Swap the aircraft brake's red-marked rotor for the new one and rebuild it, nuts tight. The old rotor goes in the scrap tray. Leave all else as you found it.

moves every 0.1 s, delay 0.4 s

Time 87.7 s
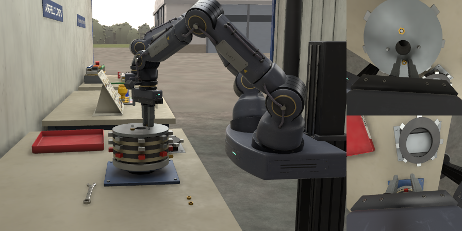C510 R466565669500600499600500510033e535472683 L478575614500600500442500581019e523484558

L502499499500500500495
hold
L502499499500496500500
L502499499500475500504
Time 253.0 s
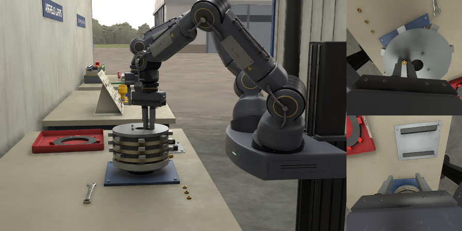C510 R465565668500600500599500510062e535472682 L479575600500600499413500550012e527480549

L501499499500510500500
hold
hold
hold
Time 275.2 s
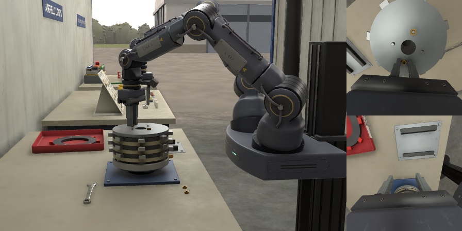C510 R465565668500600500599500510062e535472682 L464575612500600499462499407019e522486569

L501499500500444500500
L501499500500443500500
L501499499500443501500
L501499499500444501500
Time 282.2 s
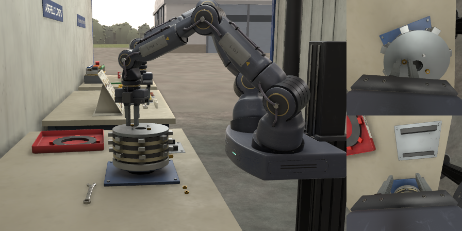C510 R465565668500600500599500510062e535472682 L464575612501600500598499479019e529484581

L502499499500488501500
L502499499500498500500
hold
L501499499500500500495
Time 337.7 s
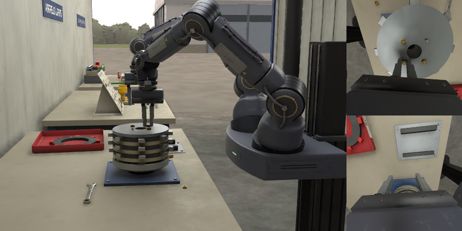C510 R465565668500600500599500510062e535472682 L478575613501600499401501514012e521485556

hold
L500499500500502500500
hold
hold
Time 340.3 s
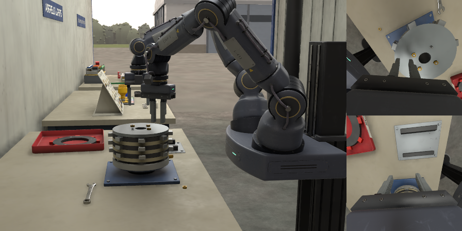C510 R465565668500600500599500510062e535472682 L489569598500600500406500535024e529479541

L526518464500461500500
L520529472500463499500
L515538480500466499500
L509543489499472500500
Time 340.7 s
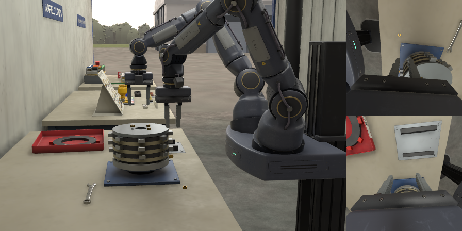C510 R465565668500600500599500510062e535472682 L501570580500600500402500480024e545470533

L505547495499476500500
L502547499500478500500
L501546500500480500500
L501538500500484501500
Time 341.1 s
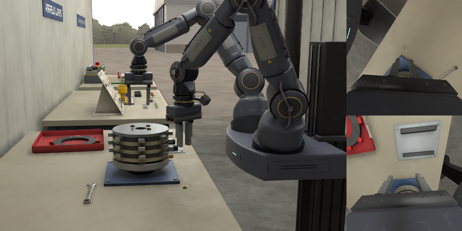C510 R465565668500600500599500510062e535472682 L509585569500600500427501432024e549468531

L501526499500489501500
L501514499500494500500
L501504500500498500500
hold
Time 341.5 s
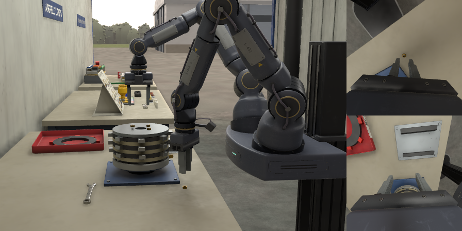C510 R465565668500600500599500510062e535472682 L510605568501600500452500412024e534475540

hold
hold
hold
L500499500
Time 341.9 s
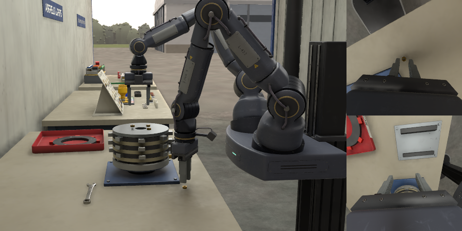C510 R465565668500600500599500510062e535472682 L510611568501600500459500409024e528479546

hold
hold
L501500500
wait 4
L501506500
L500512500500500501500
L500514500
L501511500
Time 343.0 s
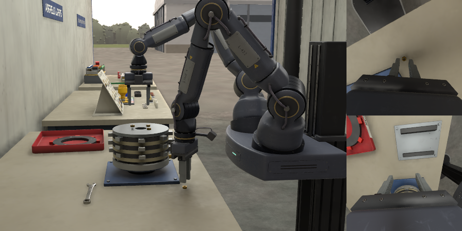C510 R465565668500600500599500510062e535472682 L510611568500600500459500409024e528479546

L501506500
hold
hold
L501499499500500500485
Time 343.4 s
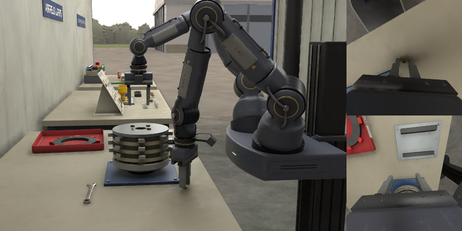C510 R465565668500600500599500510062e535472682 L509616569500600500459500409024e525482549

hold
hold
hold
hold
hold
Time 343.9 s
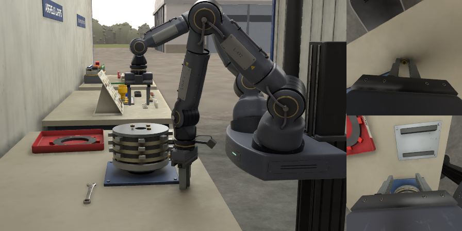C510 R465565668500600500599500510062e535472682 L509617569500600500459500409024e524483551

hold
L501500500500500500495
L501500500500500500504
hold
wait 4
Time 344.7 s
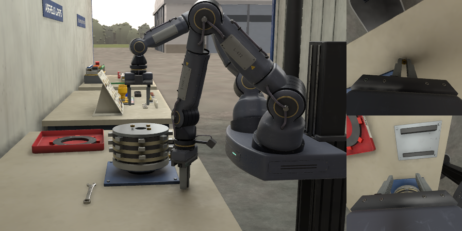C510 R465565668500600500599500510062e535472682 L509617569500600500459500409012e524483551

L501489500500499500500
L501478500500497500500
L501466499500490500500
L501457499500484500500
L501451500500482500500e540475478
L501449500500480500500e541478481
L497450502500477500500
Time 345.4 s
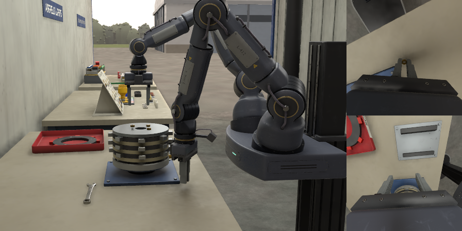C510 R465565668500600500599500510062e535472682 L509610569500600500463500407012e527480548

L492452506500474500500
L483457512500468500500
L474465517500463500500
L466476522500461500500
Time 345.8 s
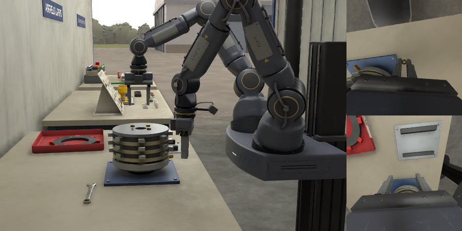C510 R465565668500600500599500510062e535472682 L509589569499600500492500400012e544469539

L462487526500461500500
L460495527500461500500
L459499527500462501500
L459500527500463501500
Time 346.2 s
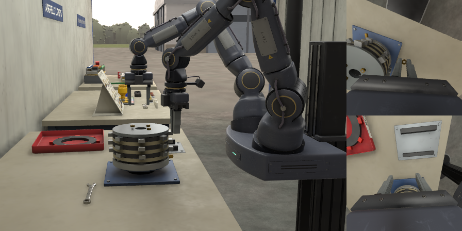C510 R465565668500600500599500510062e535472682 L500571575500600500542500409012e553464540

L460500526501464501500
L464500524500466501500
L470501520500472501500
L481506513500482501500
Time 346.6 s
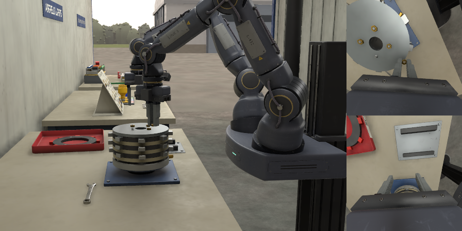C510 R465565668500600500599500510062e535472682 L482569587501600499586499449012e542469554

L493510504500492501500
L499507501
L501502499
hold
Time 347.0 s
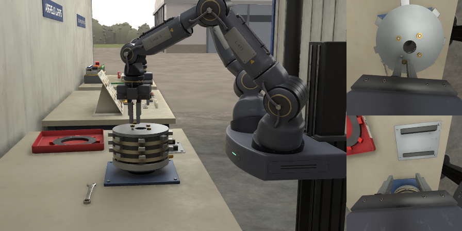C510 R465565668500600500599500510062e535472682 L466570597501600499600499493012e532477567

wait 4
L502499498
hold
L501499499
hold
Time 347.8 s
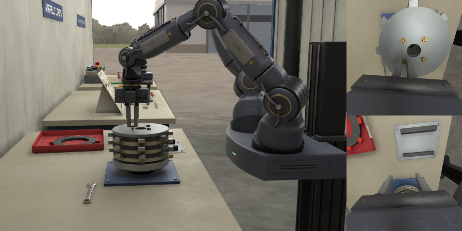C510 R465565668500600500599500510062e535472682 L465573598500600499600500497012e530479570

hold
L501501500501500500500
L501503500
L501504499
L501503499
hold
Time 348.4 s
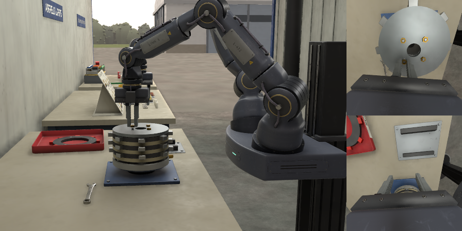C510 R465565668500600500599500510062e535472682 L465573598500600499600500497012e530479569

hold
L501501499500523500500
L501501499500546500500
L501501499501554500500
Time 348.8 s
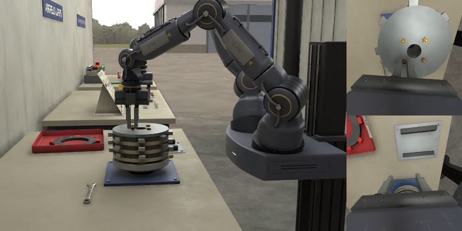C510 R465565668500600500599500510062e535472682 L465574598500600500600500497012e529479569

L501501499501556500500
L501501499500556500500
L501501499500555500500
L501501499500555500500
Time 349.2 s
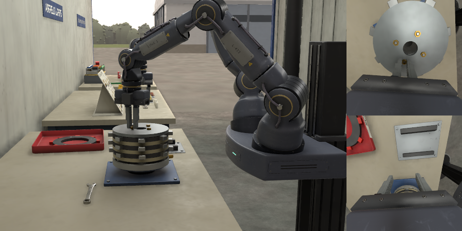C510 R465565668500600500599500510062e535472682 L465574598500600500589500455012e528480567

L501501499500555500500e491508484
L501501499500555500500
L501501499500556500500
L501501499500555500500
